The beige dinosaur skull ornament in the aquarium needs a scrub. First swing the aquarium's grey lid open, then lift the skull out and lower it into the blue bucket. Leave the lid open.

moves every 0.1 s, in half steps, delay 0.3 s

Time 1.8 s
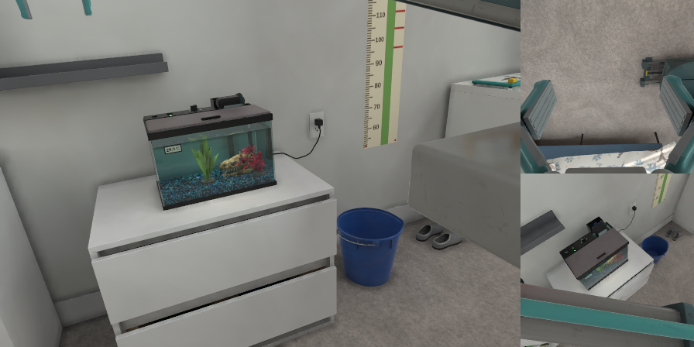C522 R399485432500600500594500535096e420436423

hold
R505504505502500500500
R512508512506500503500
R528522530512500504500
R547536549519500507500
R565550568525500510500
R577558582531500512500
R584562589533500513500
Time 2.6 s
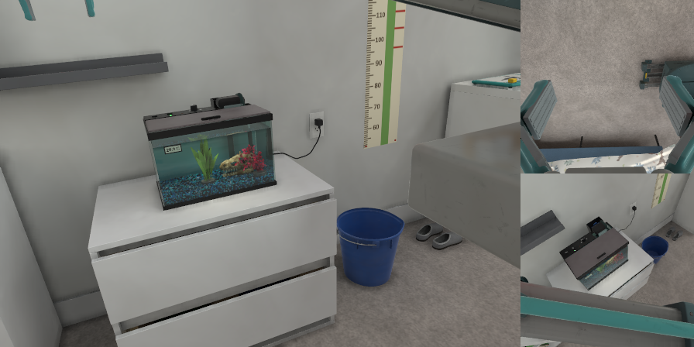C522 R400486434499600502594500535096e422437423

R588566591536500513500
R590566592536500513500
R590566592536500513500
R590566592536500513500
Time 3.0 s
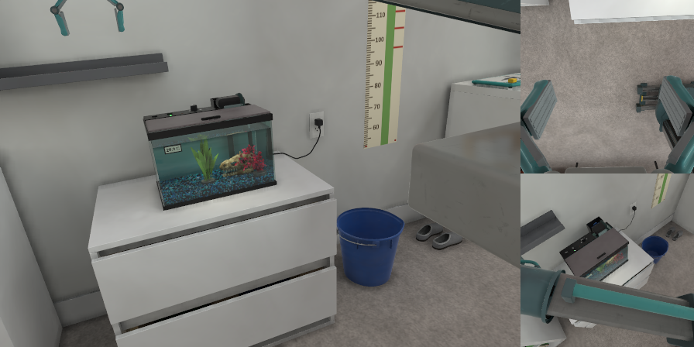C522 R411494445494598516594500535096e436446425

R590566594536500513497
R590564594536500513500
R590564592536500513491
R590564592536500513500
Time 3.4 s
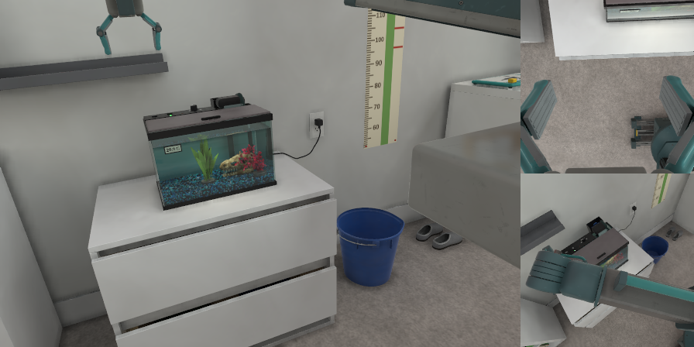C522 R425505460487593535594500535096e453459428

R588566589536500513493
R588568589536500513500
R586572587534500513496
R585578585534500513500
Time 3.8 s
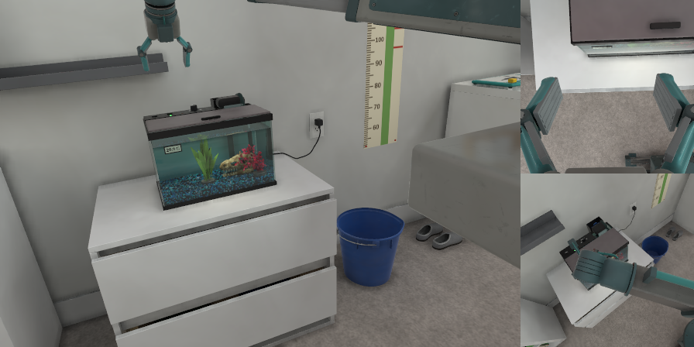C522 R437514472481585550594500535087e470472431

R581584580533502513500
R571586571529500510500
R560584557523500509500
R544570543517500507500
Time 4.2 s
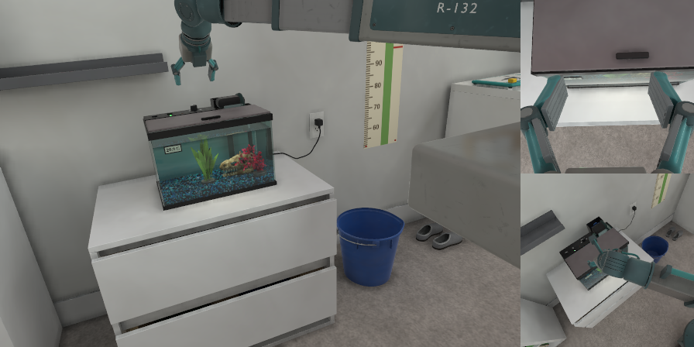C522 R450524486476572564594500535079e486488435

R530554529
R518534517
hold
R504508503502500500500
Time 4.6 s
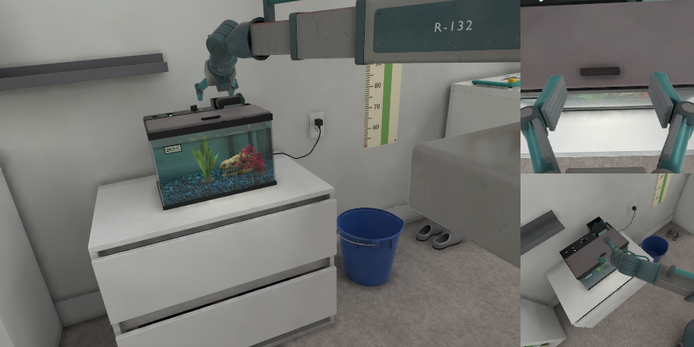C522 R462539498472560575594500535079e497505438

hold
hold
hold
R498502500
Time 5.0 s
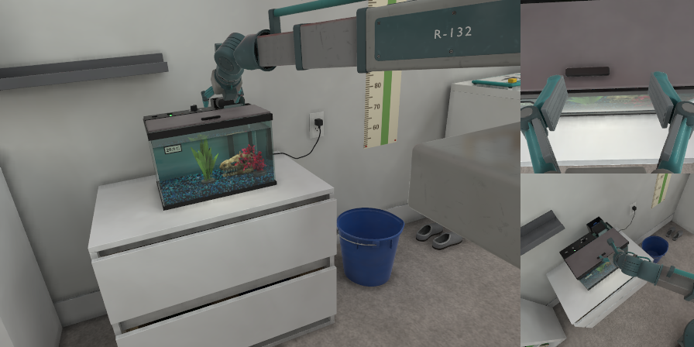C522 R464543500471558577594500535079e499509439

R487510504
R475518508
R461530517
R452538521500502500500
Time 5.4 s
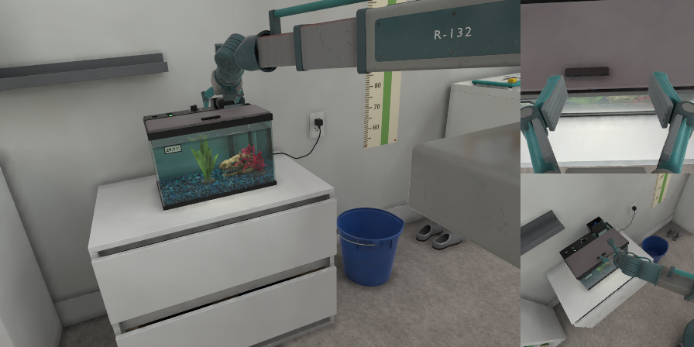C522 R464543500471557577594500535079e499509439

R456542526
R464540527
R476532525
R487520520
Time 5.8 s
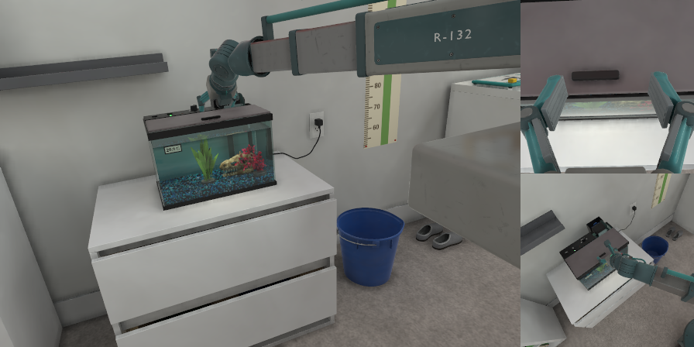C522 R460547502472557577594500535079e494513441

R494512513
hold
hold
R500502500498500500474
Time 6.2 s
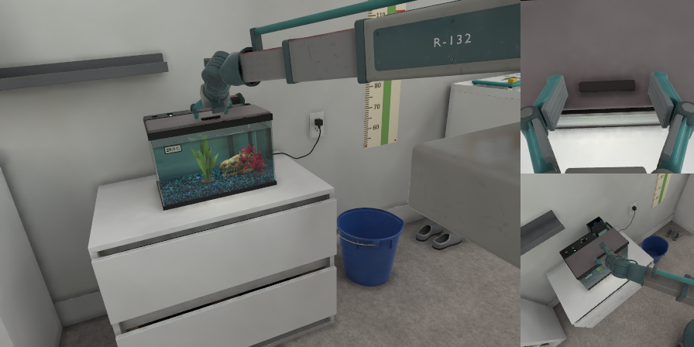C522 R455552505472557577594500534079e489517445

hold
hold
hold
hold
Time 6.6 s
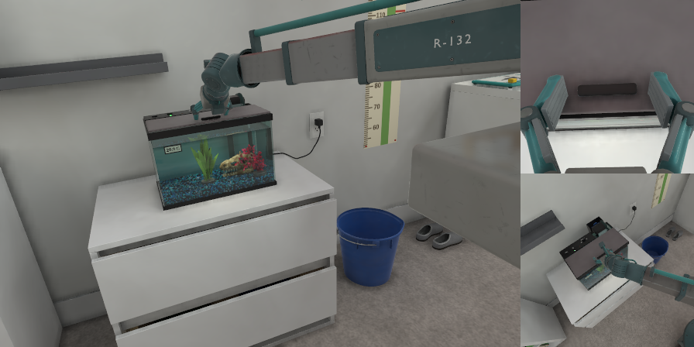C522 R455553506472557577594500534079e489518446

hold
R500498500
R500490502496500497492
R499478504490500497500
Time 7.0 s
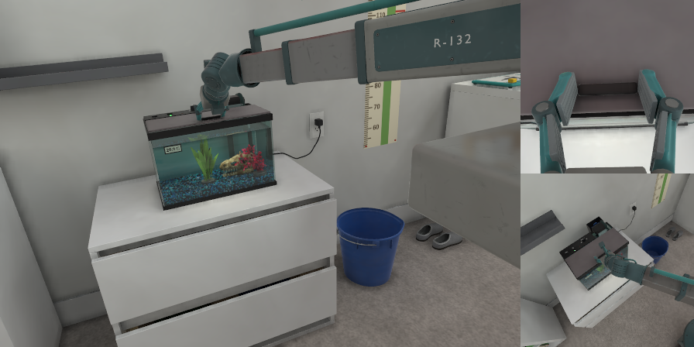C522 R454553506472558577594500534060e489518446

R497456510481500493500
R496436516471500490500
R490422525464500487500
R487416534458500484500
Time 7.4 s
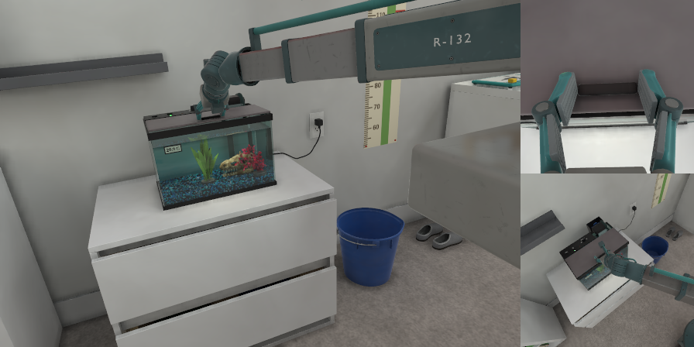C522 R454552506472560575594500534060e489516447

R484418544456500484500
R480420552456500484500
R477426559456500486500
R474432567456500486500
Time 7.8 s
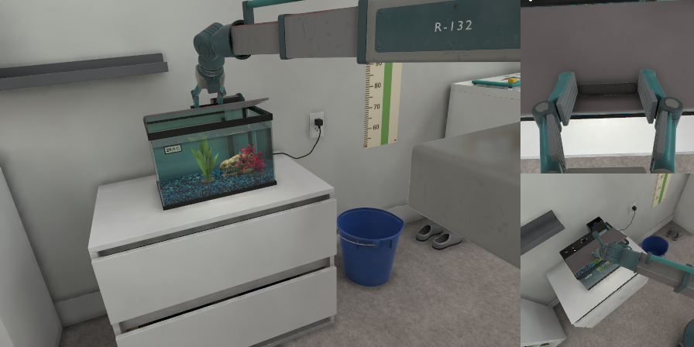C522 R453542509477574563594500534060e485500456

R473440575456500486500
R470448581454500483500
R469458587454502483500
R467468590454502483500
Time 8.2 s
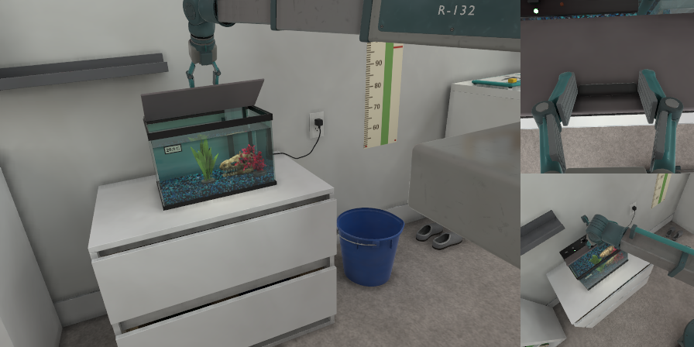C522 R451532516484587546594500535060e477483475

R467478588458502484500
R470488585460502486500
R473496575466500487500
R479502562471500490500
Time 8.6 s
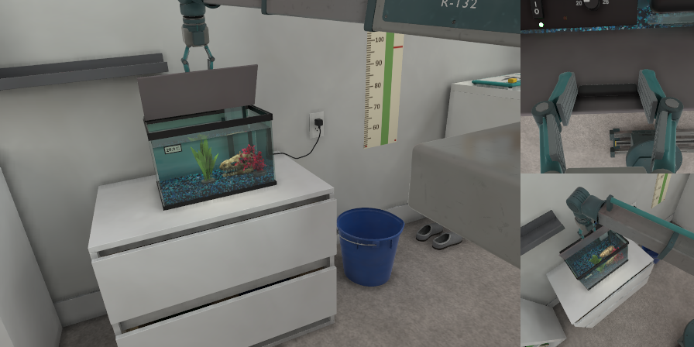C522 R446523529493598520594500535060e466471499

R485506546479500493500
R490506531484502496500
R495506520
hold
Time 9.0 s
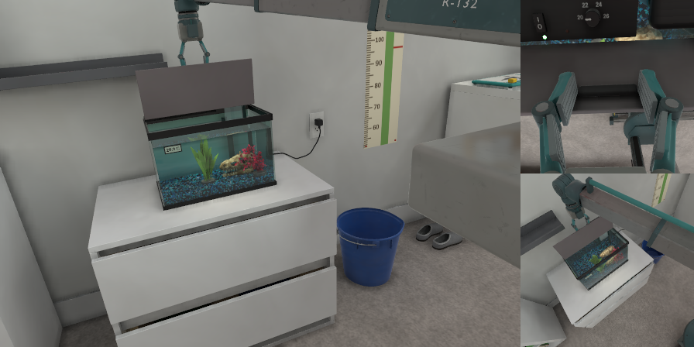C522 R442521539500600502594500535060e457468521

hold
hold
hold
R500500500500500500500
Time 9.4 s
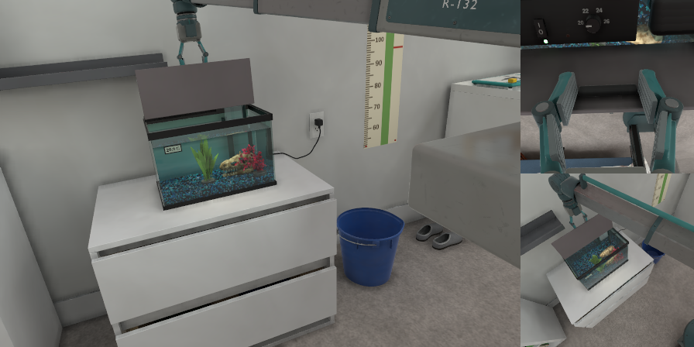C522 R440521544503600493594500535060e454468529

hold
hold
hold
hold
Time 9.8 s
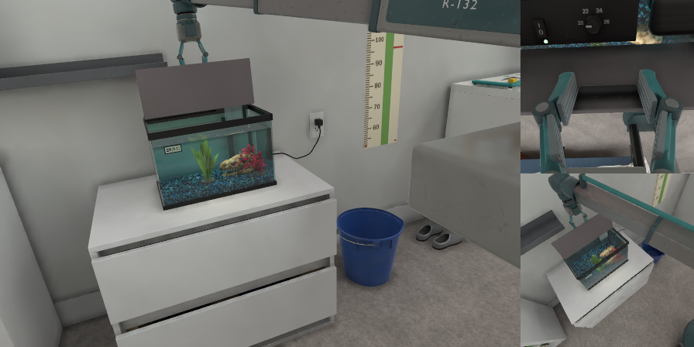C522 R440521544503600493594500535060e454468529

hold
hold
hold
R500500500500500500512
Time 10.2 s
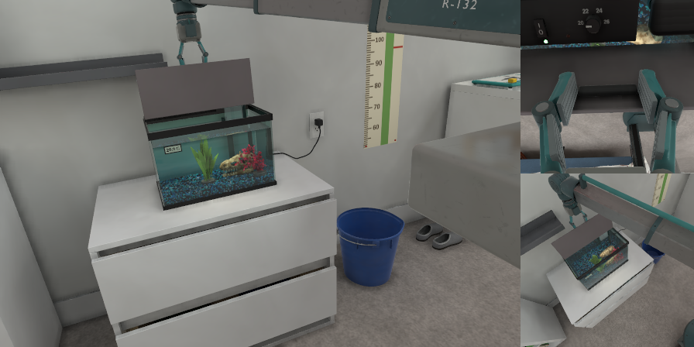C522 R440521544503600493594500535060e454468529

hold
hold
hold
hold
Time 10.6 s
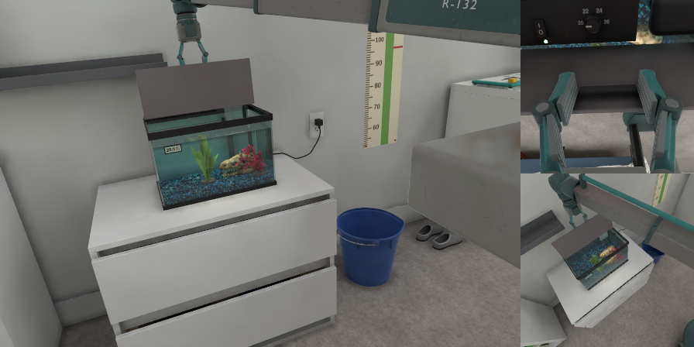C522 R440521544503600493594500535060e454468529

hold
R500496500
R499484504504502503500
R501466504508502503500
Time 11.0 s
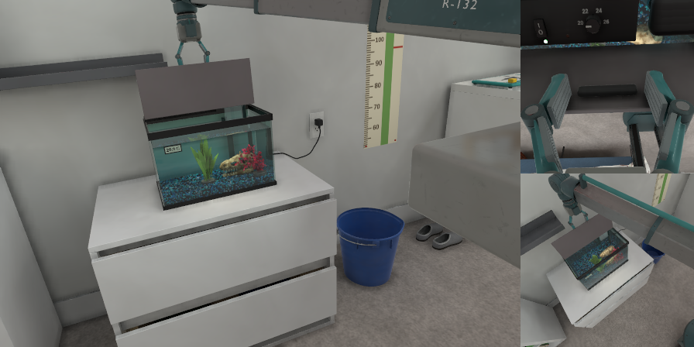C522 R440521544503600493594500535072e454468529

R504438503513508506500
R508420497517516507500
R518424486515530506500
R528444474511540506500
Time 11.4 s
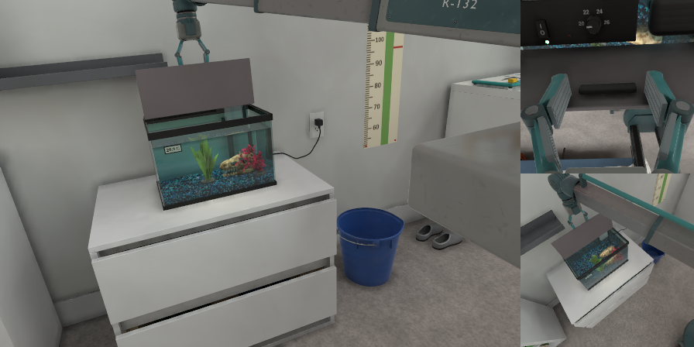C522 R440520544502600494594500534072e455467528

R535470467507548505500
R538486461504550503500
R538498459502552502500
R538506459500552502500
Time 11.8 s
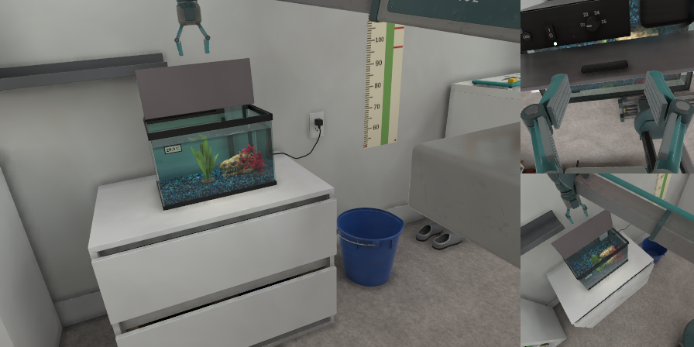C522 R442508543499600502597501522072e458457523

R538512461499554504500
R538514463497554504500
R535520465497554506500
R535524467497552506497
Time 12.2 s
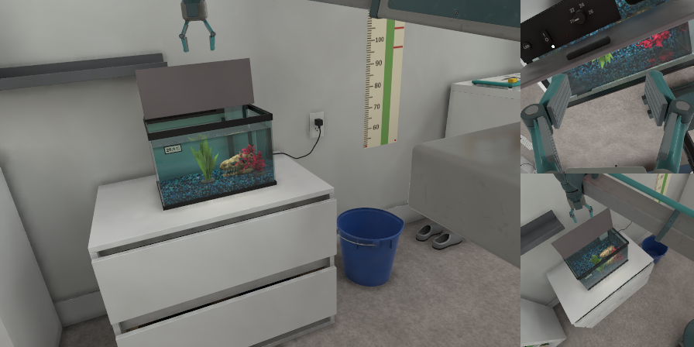C522 R448507537498600504600502495072e465456515

R533532468495552505500
R532538472495552507495
R532546476495552509500
R529556480495552509500
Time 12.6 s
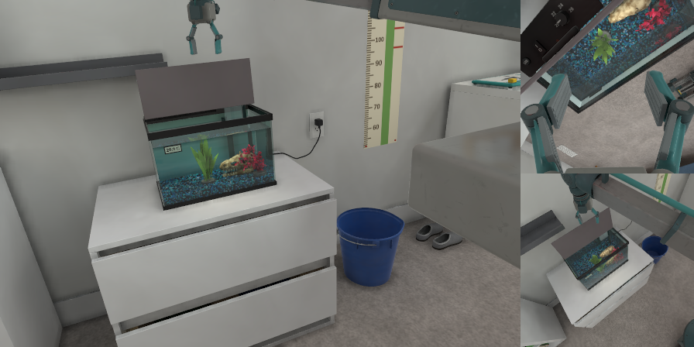C522 R453509532497600504595504470072e471458510

R529568484492550511500
R524580489490550513494
R523592495490550517500
R520600501489550519496
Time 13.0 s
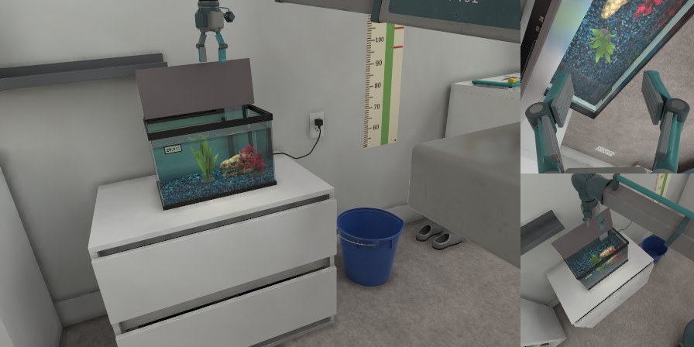C522 R458515528494600503583507445067e477464506

R518606503489548519500
R518608505489548519496
R518614505489548519500
R516618504489546519500
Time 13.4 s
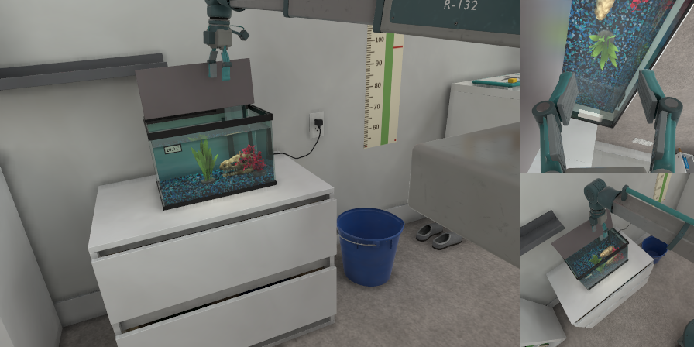C522 R462530526486599500562509422058e485477506

R509624507492540515500
R503628508492532511500
R495624509495520507500
R488618510
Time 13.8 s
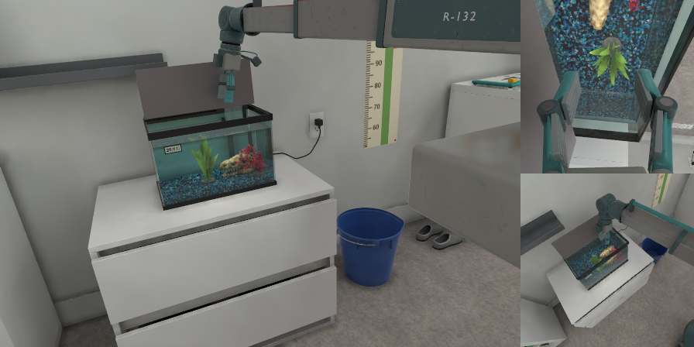C522 R465547527476597500539509408054e492493506

R485604508
R485588508
R489564505
R493544503
